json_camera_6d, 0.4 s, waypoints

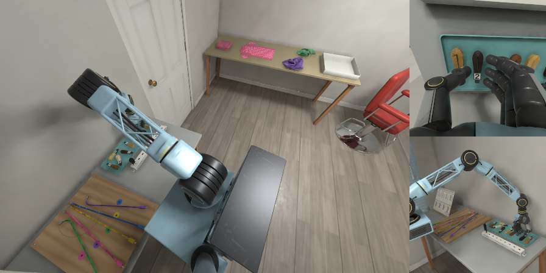R -530 -71 1181, -1 59 81, -39 74 -54, 28, tips 0 -26 175, 30 25 178, 0 25 178, -30 24 178. Base. Camera 968, 0 -57 -82
{"arm": {"position": [-0.530, -0.071, 1.181], "rotation": [0.920, 0.320, -0.225, -0.391, 0.744, -0.542], "gripper": 0.028, "thumb": [0.000, -0.026, 0.175], "index": [0.030, 0.025, 0.178], "middle": [0.000, 0.025, 0.178], "ring": [-0.030, 0.024, 0.178]}, "base": [0.000, 0.000, 0.000]}

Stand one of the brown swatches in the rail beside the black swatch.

{"arm": {"position": [-0.532, -0.051, 1.208], "rotation": [0.928, 0.307, -0.213, -0.374, 0.758, -0.535], "gripper": 0.028, "thumb": [0.000, -0.026, 0.175], "index": [0.030, 0.025, 0.178], "middle": [0.000, 0.025, 0.178], "ring": [-0.030, 0.024, 0.178]}, "base": [0.000, 0.000, 0.000]}
